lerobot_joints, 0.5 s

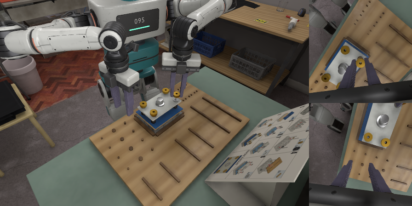R joints 109 48 -95 104 -75 96 126, 441 -221 153, 0 0 -100, 94 34 0, 50. L joints 111 10 -101 84 -69 86 37, 455 -1 138, 0 0 -100, 55 83 0, 26. Torso joints 331. Base. Camera 890 -369 619, -62 38 -69, 51 86 1
{"right_j1.pos": 109.4, "right_j2.pos": 48.2, "right_j3.pos": -95.3, "right_j4.pos": 104.5, "right_j5.pos": -75.2, "right_j6.pos": 95.5, "right_j7.pos": 126.4, "right_grip.pos": 39, "left_j1.pos": 110.9, "left_j2.pos": 10.1, "left_j3.pos": -101.0, "left_j4.pos": 83.7, "left_j5.pos": -68.5, "left_j6.pos": 85.6, "left_j7.pos": 37.3, "left_grip.pos": 20, "t1.pos": 331.2, "forward.pos": 0.0, "left.pos": 0.0, "turn_left.pos": 0.0}

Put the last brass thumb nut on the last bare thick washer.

{"right_j1.pos": 109.4, "right_j2.pos": 48.2, "right_j3.pos": -95.3, "right_j4.pos": 104.5, "right_j5.pos": -75.2, "right_j6.pos": 95.5, "right_j7.pos": 126.4, "right_grip.pos": 39, "left_j1.pos": 109.8, "left_j2.pos": 10.1, "left_j3.pos": -101.7, "left_j4.pos": 84.3, "left_j5.pos": -69.5, "left_j6.pos": 84.4, "left_j7.pos": 37.6, "left_grip.pos": 17, "t1.pos": 331.2, "forward.pos": 0.0, "left.pos": 0.0, "turn_left.pos": 0.0}
